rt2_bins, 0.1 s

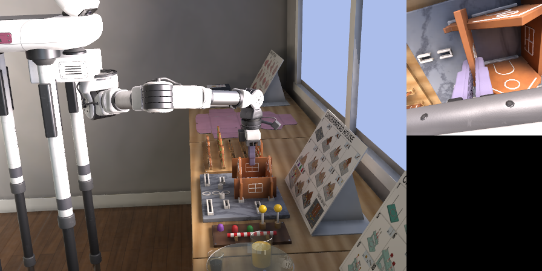R 757 -70 909, 0 -1 -100, 2 -100 1, 6. Base. Camera 589 -1731 1529, 0 95 -30, 100 -1 -4

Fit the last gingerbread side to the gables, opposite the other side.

0 128 128 127 128 128 128 248 128 128 128
